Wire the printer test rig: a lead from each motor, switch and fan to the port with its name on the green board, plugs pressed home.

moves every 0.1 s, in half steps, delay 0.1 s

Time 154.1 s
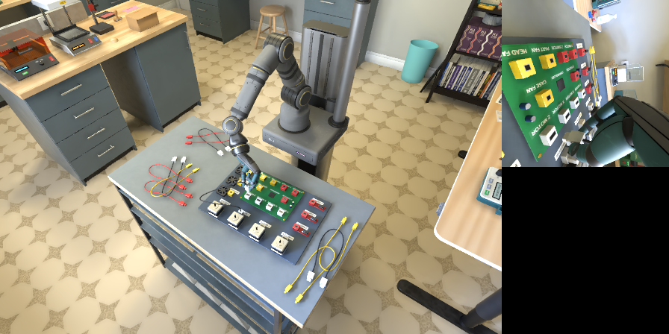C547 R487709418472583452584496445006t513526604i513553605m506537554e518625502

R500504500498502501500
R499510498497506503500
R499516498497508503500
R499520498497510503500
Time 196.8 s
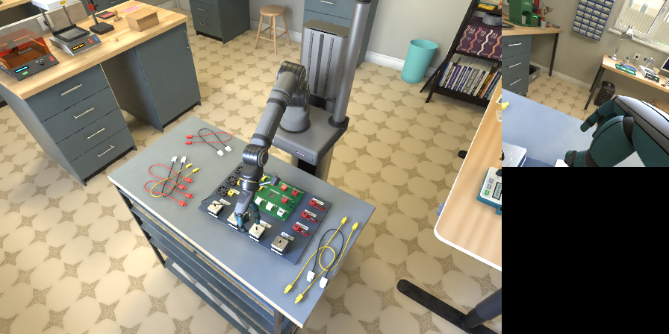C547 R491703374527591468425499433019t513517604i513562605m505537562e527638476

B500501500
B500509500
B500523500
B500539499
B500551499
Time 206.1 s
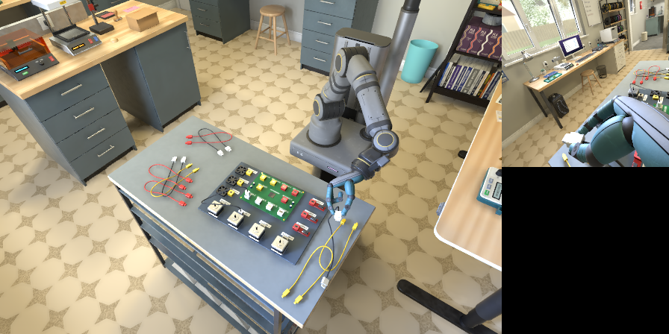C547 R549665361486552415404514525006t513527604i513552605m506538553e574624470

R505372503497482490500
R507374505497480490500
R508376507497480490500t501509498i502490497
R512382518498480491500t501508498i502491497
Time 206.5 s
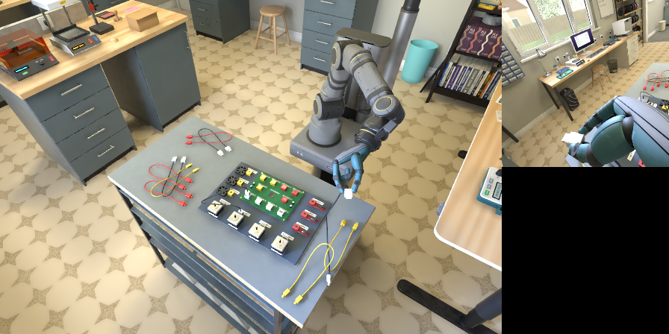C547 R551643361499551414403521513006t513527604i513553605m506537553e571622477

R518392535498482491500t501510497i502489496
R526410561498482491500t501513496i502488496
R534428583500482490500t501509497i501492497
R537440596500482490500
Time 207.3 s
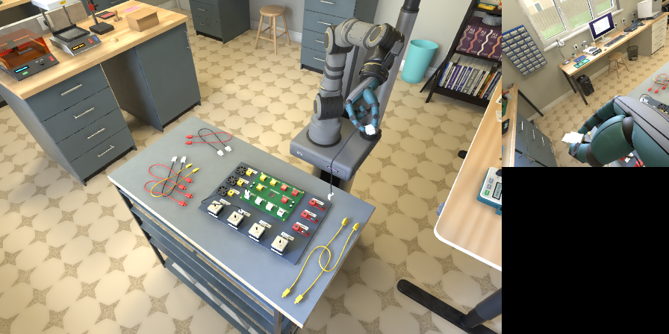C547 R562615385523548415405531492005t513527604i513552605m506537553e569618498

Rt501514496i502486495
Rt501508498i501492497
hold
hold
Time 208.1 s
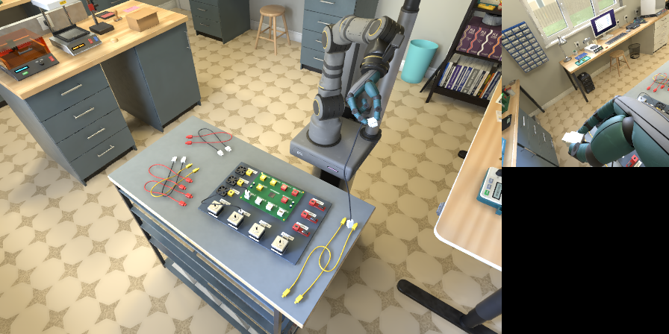C547 R564614387525549416406532491006t513527604i513553605m506537553e567618501

hold
R497500500
hold
hold
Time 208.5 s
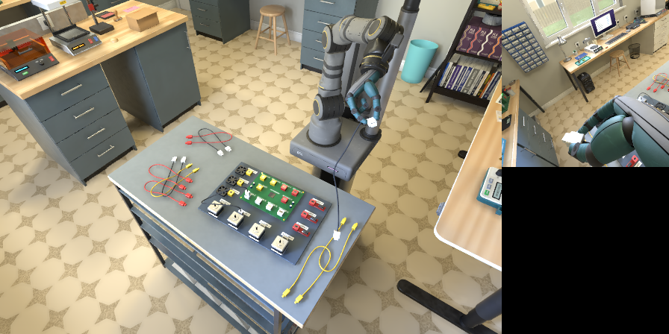C547 R563614387525549416406532491006t513527604i513553605m506537553e567618501

hold
hold
hold
hold
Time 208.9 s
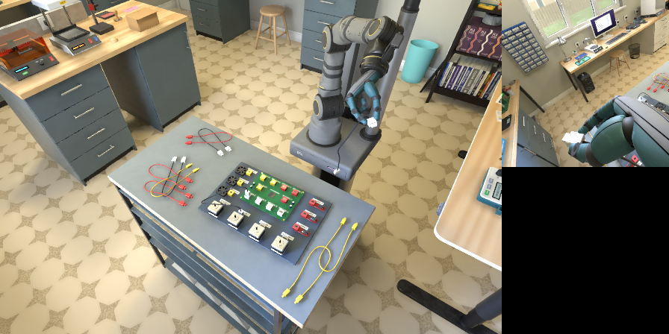C547 R563614387525549416406532491006t513527604i513553605m506537553e567618501

hold
hold
hold
hold
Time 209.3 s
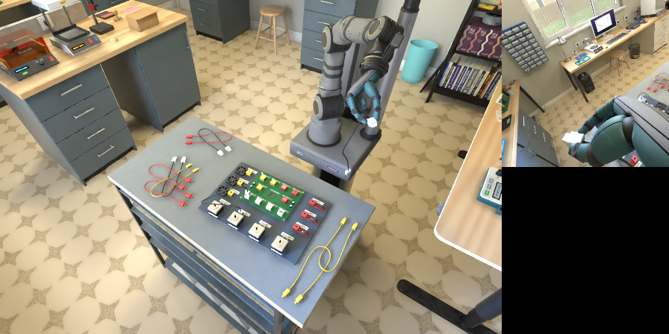C547 R563614387525549416406532491006t513527604i513553605m506537553e567618501

hold
hold
hold
hold
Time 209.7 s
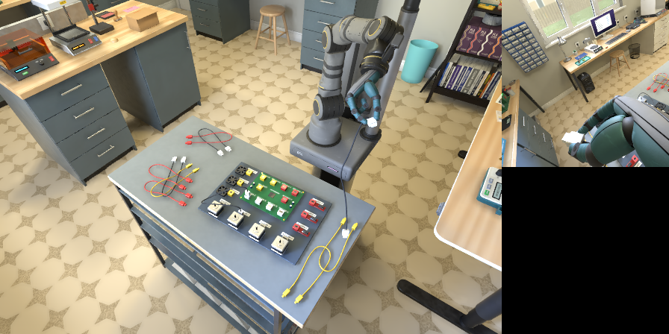C547 R563614387525549416406532491006t513527604i513553605m506537553e567618501

hold
hold
hold
hold
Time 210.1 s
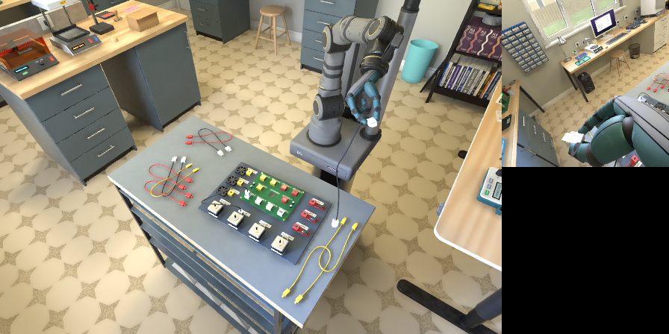C547 R563614387525549416406532491006t513527604i513553605m506537553e567618501

hold
hold
hold
hold
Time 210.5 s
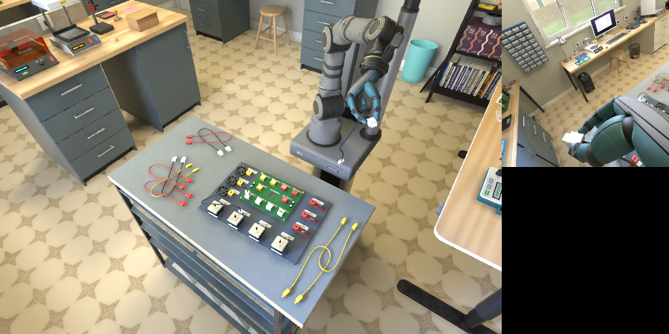C547 R563614387525549416406532491006t513527604i513553605m506537553e567618501

hold
hold
hold
hold
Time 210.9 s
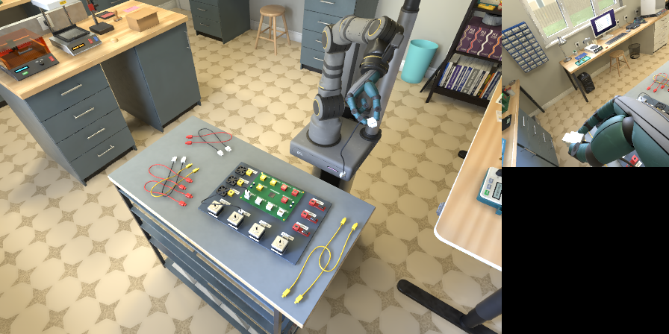C547 R563614387525549416406532491006t513527604i513553605m506537553e567618501

hold
hold
hold
hold
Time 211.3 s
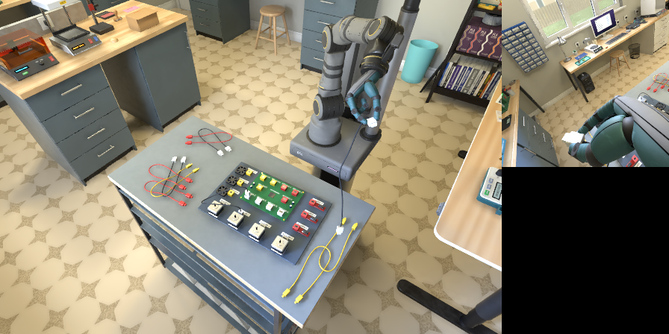C547 R563614387525549416406532491006t513527604i513553605m506537553e567618501

hold
hold
hold
hold
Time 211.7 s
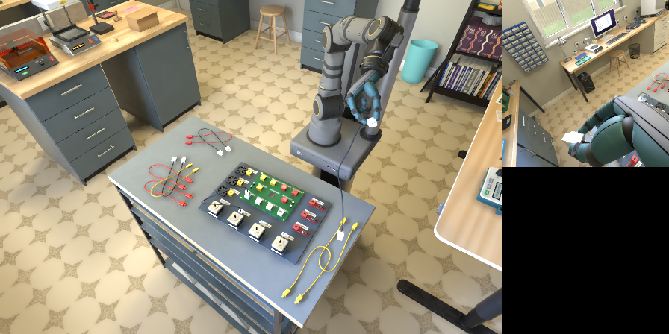C547 R563614387525549416406532491006t513527604i513553605m506537553e567618501

hold
hold
hold
hold
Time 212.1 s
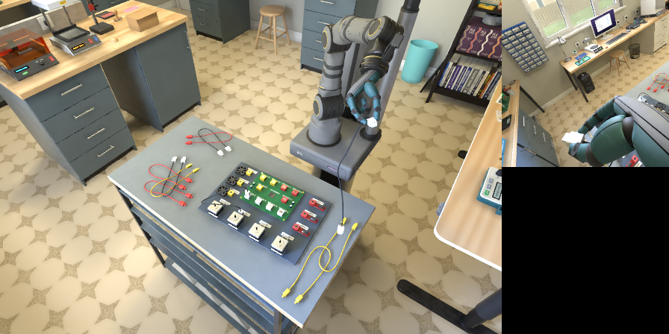C547 R563614387525549416406532491006t513527604i513553605m506537553e567618501

hold
hold
hold
hold
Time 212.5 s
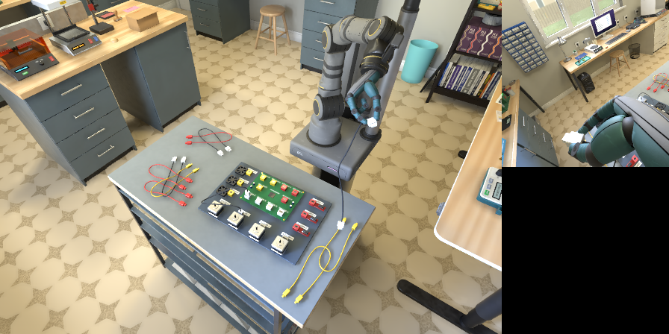C547 R563614387525549416406532491006t513527604i513553605m506537553e567618501

hold
hold
hold
hold
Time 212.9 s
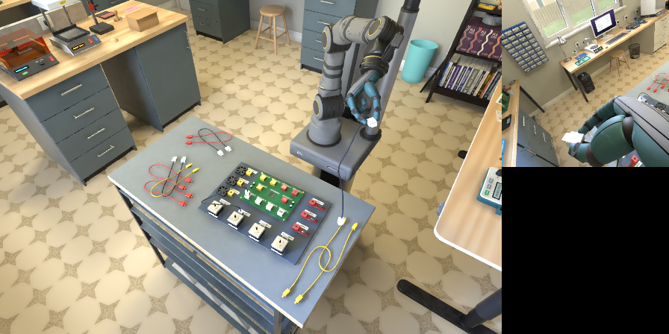C547 R563614387525549416406532491006t513527604i513553605m506537553e567618501

hold
hold
hold
hold
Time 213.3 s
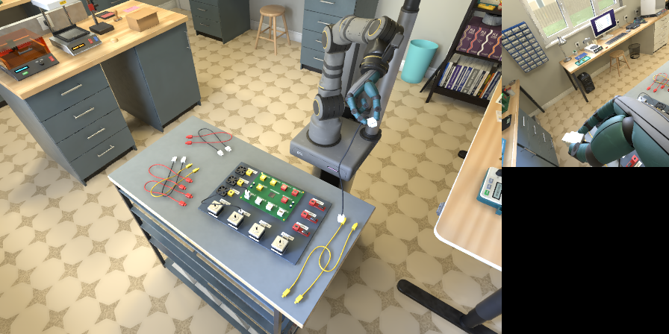C547 R563614387525549416406532491006t513527604i513553605m506537553e567618501

Rt501510497i501491498
hold
hold
hold
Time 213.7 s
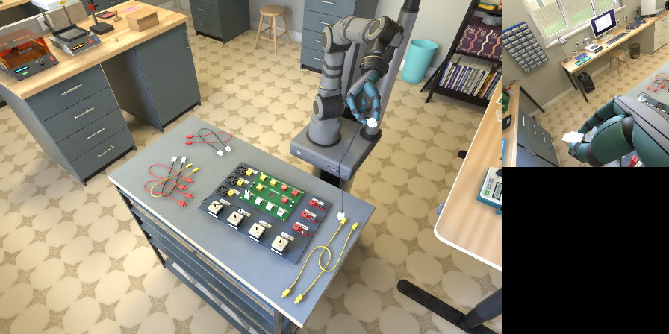C547 R563614387525549416406532491006t513527604i513553605m506537553e567618501

hold
hold
hold
hold
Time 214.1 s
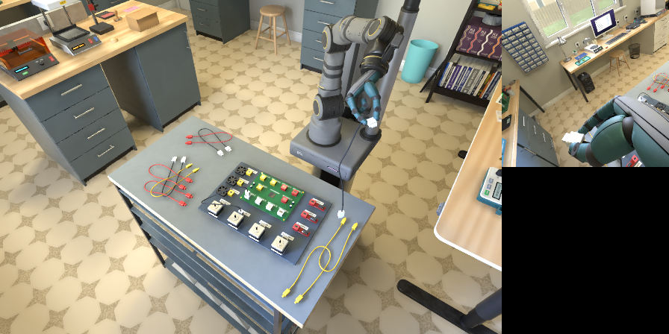C547 R563614387525549416406532491006t513527604i513553605m506537553e567618501

hold
hold
hold
hold
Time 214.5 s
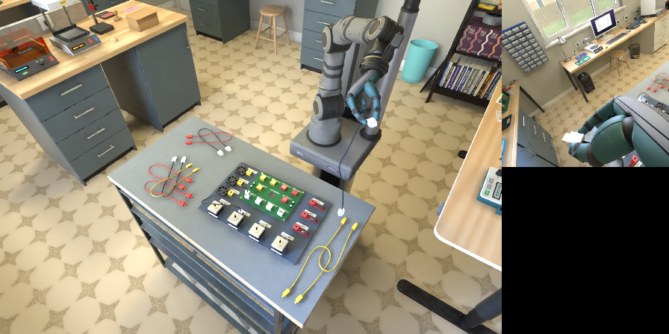C547 R563614387525549416406532491006t513527604i513553605m506537553e567618501

hold
hold
hold
hold
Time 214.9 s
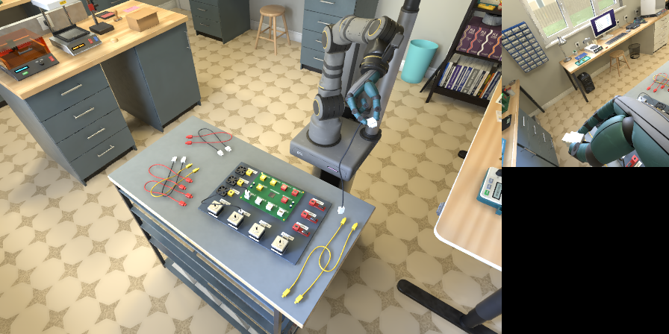C547 R563614387525549416406532491006t513527604i513553605m506537553e567618501

hold
hold
hold
hold
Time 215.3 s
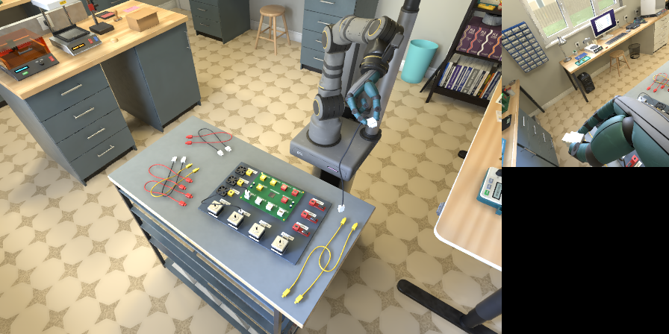C547 R563614387525549416406532491006t513527604i513553605m506537553e567618501

hold
hold
hold
hold
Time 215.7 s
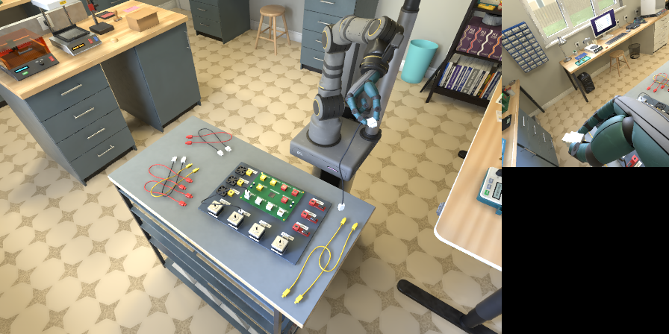C547 R563614387525549416406532491006t513527604i513553605m506537553e567618501

hold
hold
hold
hold
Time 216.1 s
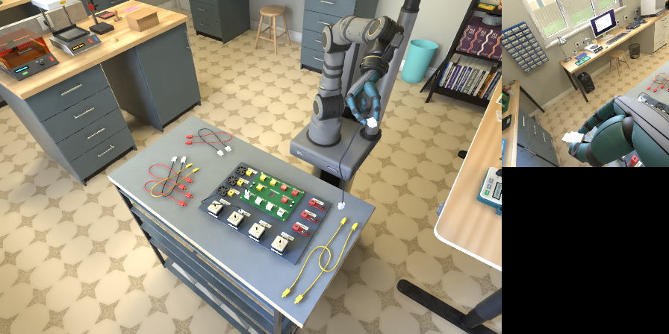C547 R563614387525549416406532491006t513527604i513553605m506537553e567618501

Rt500509497i502490496
hold
hold
hold
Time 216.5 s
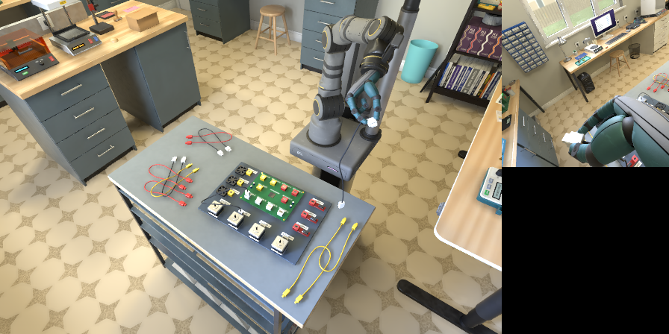C547 R563614387525549416406532491006t512527604i514552605m506537553e567618501

hold
hold
hold
hold
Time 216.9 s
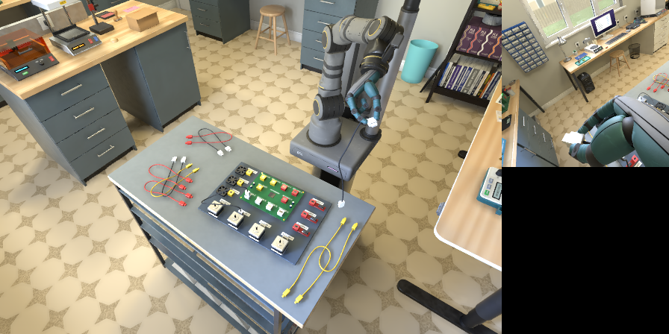C547 R563614387525549416406532491006t512527604i514552604m506537553e567618501

hold
hold
hold
hold
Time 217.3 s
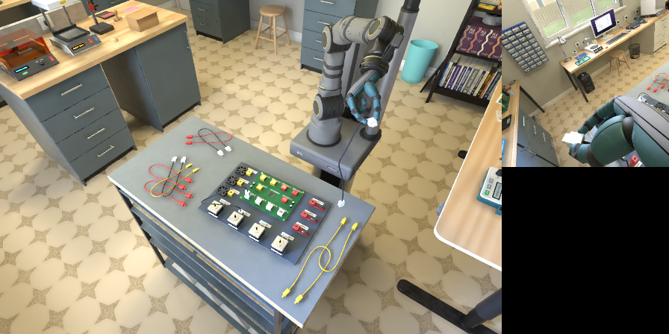C547 R563614387525549416406532491006t512527604i514552604m506537553e567618501

hold
R489500509501502502500t502510497i501491498
R481500518503506503500
R468502536504510505500
R458504547504514505500
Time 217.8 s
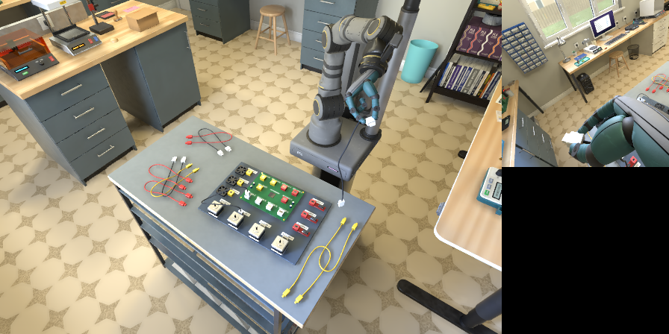C547 R562614388523549416405531492006t513527604i514553605m506537553e567618502

R450502556505516506500
R448502560505518506500
R447504561506518508500
R447504561506518508500t501512496i501488496
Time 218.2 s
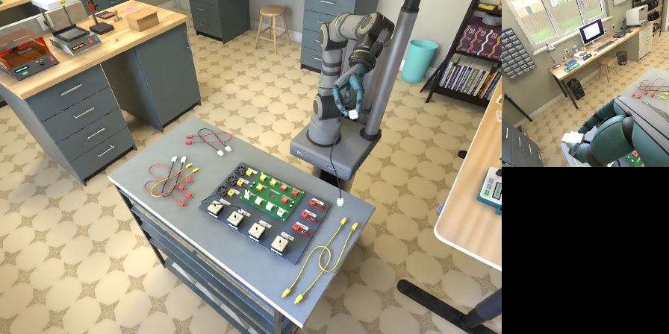C547 R553615399513552416404528503006t513527604i514553605m506537553e566620510

R447504558508518507500t502514496i502486495
R447504558508518507500t502516495i502484494
R447504558508518507500t501509497i501490497
R445504560508520507500
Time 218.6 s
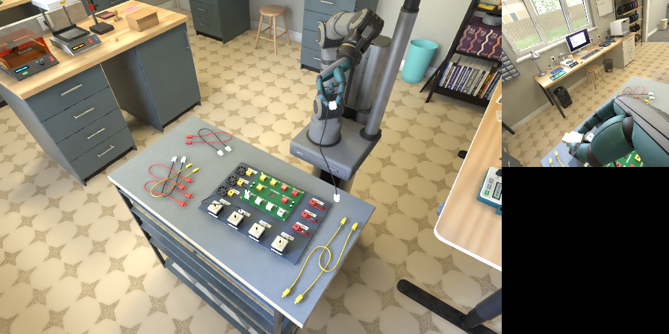C547 R545616408503555417404524513005t513527604i513552605m506537553e566621515

R447502558508520507500
R447504558509518505500
R447504558508518504500
R447504558508518504500
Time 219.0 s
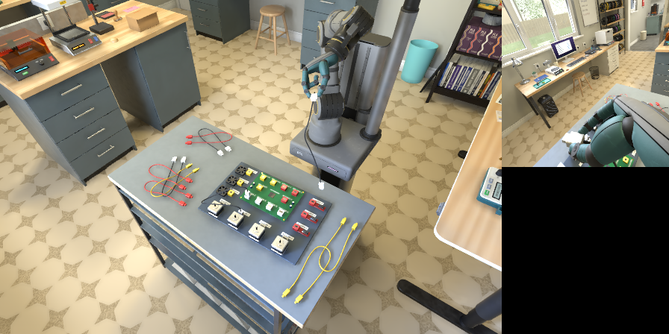C547 R535616419491559420405519525006t513527604i513553605m506537553e566623521

R447504558509520505500
R447502558509520505500
R447504558509520505500
R449504557508518504500
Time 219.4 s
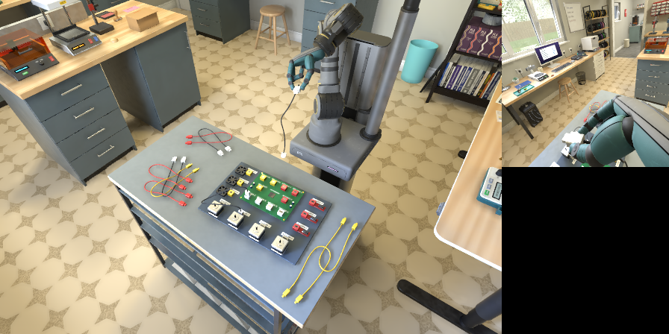C547 R524617431479563425408514538006t513527604i513553605m506537553e567625526

R447504556508518504500
R446504557508518504500
R447504556508520504500
R450504556510518502500
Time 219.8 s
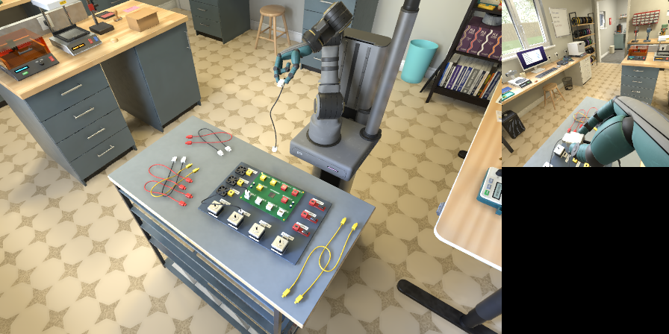C547 R516618440471565430412511547006t513527604i513553605m506537553e568626528

R458502544507516502500
R470502532507512502500
R483500517
R491500508
